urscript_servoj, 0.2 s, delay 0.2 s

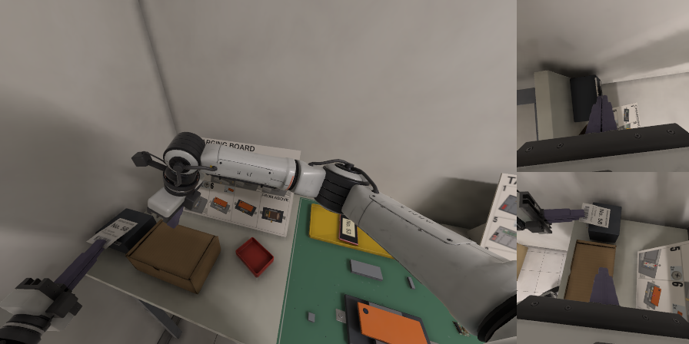R joints 78 7 -72 84 -112 81 18, 522 101 995, 25 34 -91, 81 -58 0, 0. L joints -13 27 7 105 -83 19 21, 554 310 937, 95 -32 -5, 5 -2 100, 0. Torso joints 395. Base. Head -18 35. Camera 154 -27 1381, 78 -25 -57, -31 -95 0
servoj([1.3578, 0.1242, -1.2611, 1.4633, -1.9584, 1.4069, 0.3196]) # right
rq_move(255) # right
servoj([-0.2213, 0.4784, 0.1281, 1.8336, -1.4421, 0.3389, 0.3640]) # left
rq_move(255) # left
set_torso([0.395])
set_base([0.000, 0.000, 0.0000])
set_head([-0.3124, 0.6097])

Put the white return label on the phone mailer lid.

servoj([1.3579, 0.1254, -1.2606, 1.4649, -1.9581, 1.4072, 0.3199]) # right
servoj([-0.2963, 0.4489, 0.0883, 2.0501, -1.9405, 0.3041, 0.8395]) # left
set_base([0.000, 0.000, -0.0001])
set_head([-0.3108, 0.6100])
